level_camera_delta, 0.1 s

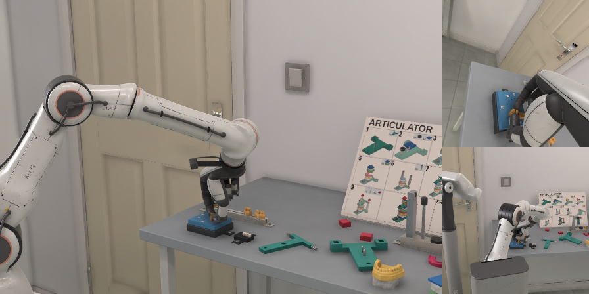R -31 658 1807, -1 100 5, -33 -5 94, 0, tips 23 50 154, 26 80 157, 9 64 89, -14 61 80, -31 60 72. Base. Camera 692, -1 25 97, 100 2 0

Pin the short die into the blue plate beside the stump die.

R500500500500500500502t500498500i500501500m500499500r500499500l501500500
